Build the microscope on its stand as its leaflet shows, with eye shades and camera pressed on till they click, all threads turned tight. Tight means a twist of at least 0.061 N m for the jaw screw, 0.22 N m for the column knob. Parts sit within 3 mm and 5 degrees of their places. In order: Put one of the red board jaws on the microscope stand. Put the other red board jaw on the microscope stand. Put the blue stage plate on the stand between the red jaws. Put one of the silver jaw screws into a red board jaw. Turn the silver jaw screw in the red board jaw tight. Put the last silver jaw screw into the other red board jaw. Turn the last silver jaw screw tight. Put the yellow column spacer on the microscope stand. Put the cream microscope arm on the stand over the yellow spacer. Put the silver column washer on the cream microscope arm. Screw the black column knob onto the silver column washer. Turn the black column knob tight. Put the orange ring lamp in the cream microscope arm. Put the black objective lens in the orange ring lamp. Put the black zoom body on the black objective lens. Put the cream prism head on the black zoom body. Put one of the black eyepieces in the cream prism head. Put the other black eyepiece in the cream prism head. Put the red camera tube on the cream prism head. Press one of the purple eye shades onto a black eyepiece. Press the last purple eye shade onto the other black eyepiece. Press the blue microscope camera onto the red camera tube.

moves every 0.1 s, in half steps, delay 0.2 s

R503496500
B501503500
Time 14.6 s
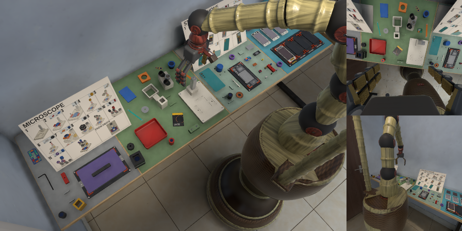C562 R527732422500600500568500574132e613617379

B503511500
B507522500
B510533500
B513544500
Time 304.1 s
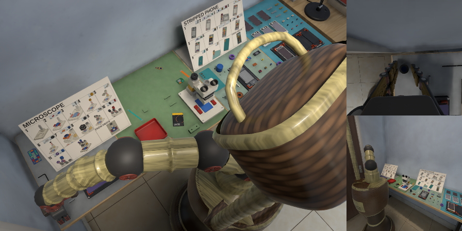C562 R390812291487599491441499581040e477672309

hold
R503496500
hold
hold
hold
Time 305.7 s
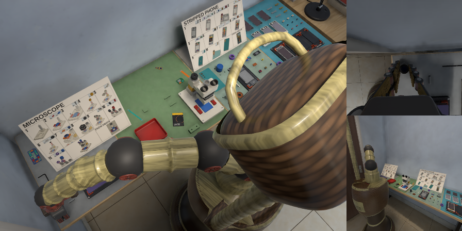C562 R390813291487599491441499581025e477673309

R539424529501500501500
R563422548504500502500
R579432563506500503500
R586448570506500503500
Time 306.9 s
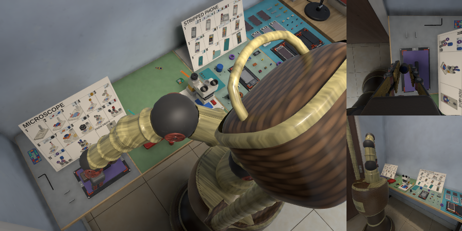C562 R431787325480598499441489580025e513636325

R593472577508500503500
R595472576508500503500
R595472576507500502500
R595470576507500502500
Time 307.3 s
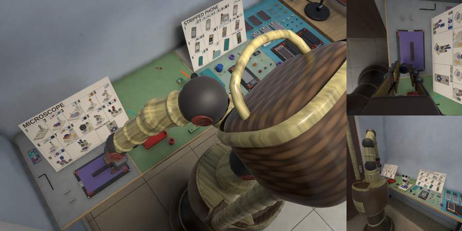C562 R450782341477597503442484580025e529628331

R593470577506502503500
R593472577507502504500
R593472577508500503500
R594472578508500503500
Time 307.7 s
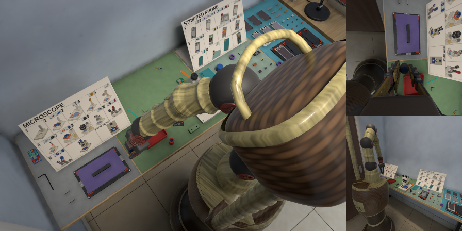C562 R468776356474596507442479579025e546622333

R594470578507500502500
R594470578507500502500
R594472578508500503500
R594472578508502503500
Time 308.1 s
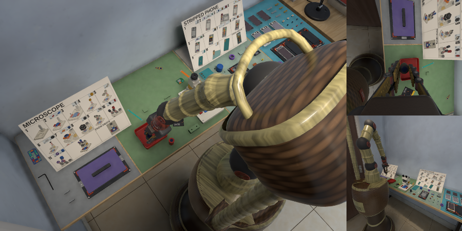C562 R487771371471595511443474578025e563621330

R594472578508502503500
R594472578507502502500
R594472578507500502500
R594472578507500502500
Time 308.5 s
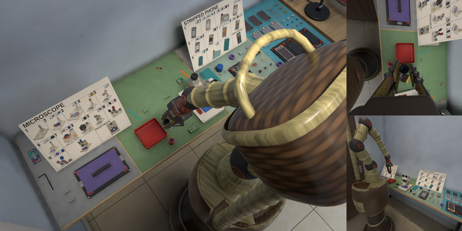C562 R506765387468593515444468577025e574624321

R594472578508502500500
R596470580508502500500
R594470581508500503500
R594470578508500503500
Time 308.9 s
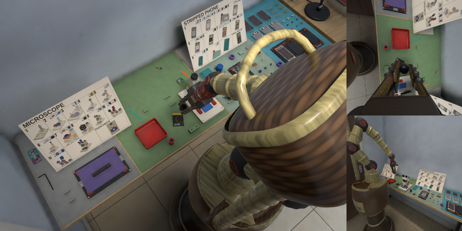C562 R522761400466592518445465575025e575626316

R593474577507502502500
R503498500500500500500
R465508470
hold
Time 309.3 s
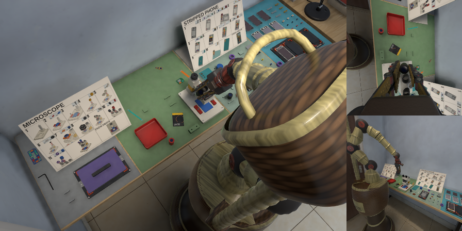C562 R543755417463590523446459574025e572628319

hold
hold
hold
hold
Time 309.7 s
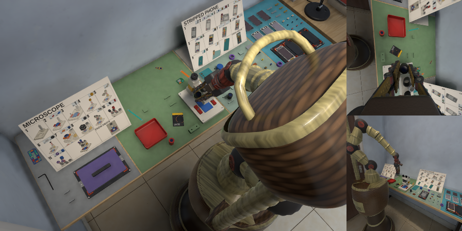C562 R536756412464591522446460574025e572628317

R500496497 B500499500
R497496494 B499498500
R496496496 B499497500
R496498496 B498496500
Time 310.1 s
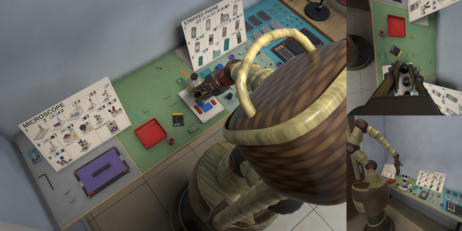C562 R536757412464591521446461574025e573628317

R493498496 B498494500
R490498493 B498493500
R487496493 B498492500
R486496491 B497492500
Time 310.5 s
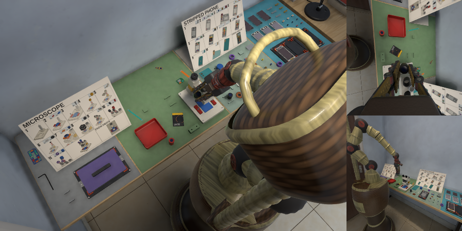C562 R536757412464591522445461574025e575628318

R485496490 B496491500
R483496488 B496490500
R480498488 B496488500
R480498488 B496488500
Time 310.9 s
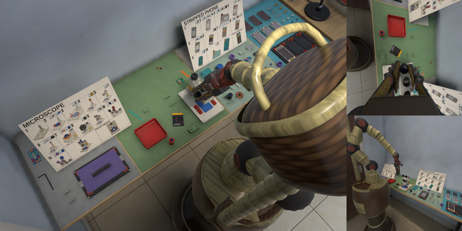C562 R536756412464591522445461574025e579627318

R480498488 B496487500
R478496488 B495486500
R475496485 B495485500
R476496484 B495485500
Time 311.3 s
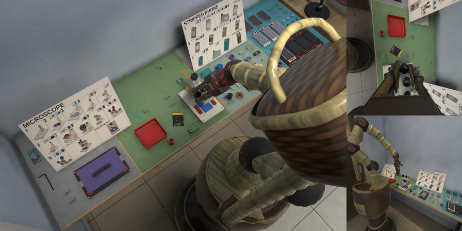C562 R536757412464591522445461574025e584627320

R475498482 B495485500
R473498484 B494485500
R472496482 B494484500
R471496484 B494483500
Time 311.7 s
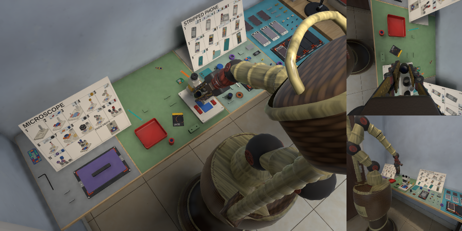C562 R536757412464591522445461574025e592626323

R471498484 B494483500
R473498484 B494483500
R472496482 B494483500
R472496482 B494483501
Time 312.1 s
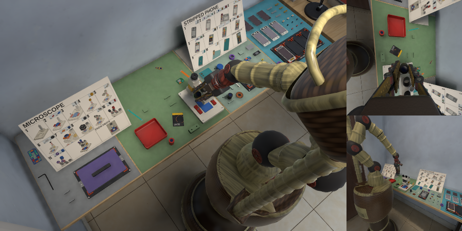C562 R536757412464591522445460574025e599625328

R471496484 B494483501
R471496484 B494483500
R472498482 B494483500
R472498482 B494483500
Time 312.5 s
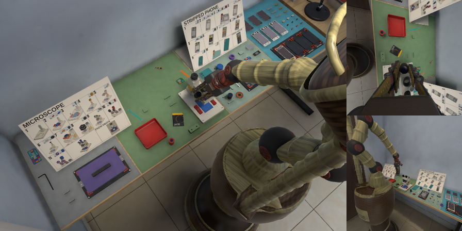C562 R536756412464591522445460574025e606624333

R472496482 B495484500
R474496484 B495484500
R473496484 B495485500
R476498484 B494485500
